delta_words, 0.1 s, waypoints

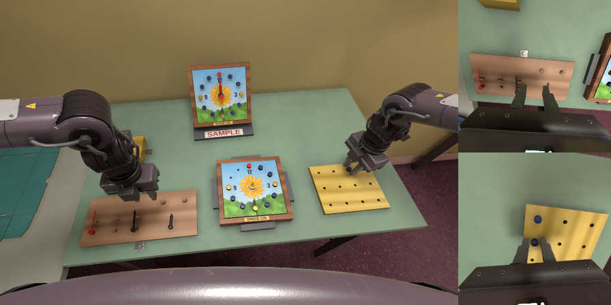R 390 625 358, 0 100 0, 31 0 -95, 24. L -217 540 226, 0 100 0, 99 0 10, 32. Base. Head 0 56. Camera 651, 0 83 56, 100 0 0

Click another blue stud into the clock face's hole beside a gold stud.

R right 0 tipaway 0 close 24 L right 0 B500500500
